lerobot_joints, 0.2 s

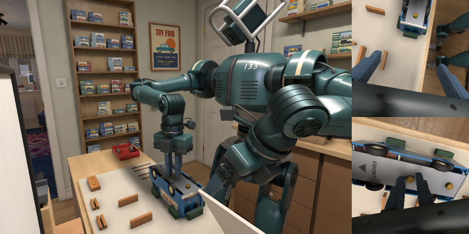R joints 83 16 -92 96 -97 86 -118, 422 -5 98, 0 0 -100, -32 95 0, 20. L joints 64 59 -61 99 -71 81 -62, 447 211 163, -7 -56 -82, -99 13 0, 100. Torso joints 450. Base. Camera 773 432 390, -63 -75 -21, -76 64 -2
{"right_j1.pos": 83.1, "right_j2.pos": 16.3, "right_j3.pos": -92.4, "right_j4.pos": 96.1, "right_j5.pos": -97.0, "right_j6.pos": 86.4, "right_j7.pos": -118.3, "right_grip.pos": 18, "left_j1.pos": 63.9, "left_j2.pos": 59.4, "left_j3.pos": -61.1, "left_j4.pos": 99.3, "left_j5.pos": -71.5, "left_j6.pos": 81.1, "left_j7.pos": -62.1, "left_grip.pos": 91, "t1.pos": 449.5, "forward.pos": 0.0, "left.pos": 0.0, "turn_left.pos": 0.0}

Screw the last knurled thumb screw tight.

{"right_j1.pos": 83.9, "right_j2.pos": 16.2, "right_j3.pos": -93.4, "right_j4.pos": 96.0, "right_j5.pos": -96.3, "right_j6.pos": 85.5, "right_j7.pos": -146.2, "right_grip.pos": 18, "left_j1.pos": 63.9, "left_j2.pos": 59.4, "left_j3.pos": -61.1, "left_j4.pos": 99.3, "left_j5.pos": -71.5, "left_j6.pos": 81.1, "left_j7.pos": -62.1, "left_grip.pos": 91, "t1.pos": 449.5, "forward.pos": -0.1, "left.pos": -0.2, "turn_left.pos": 0.0}
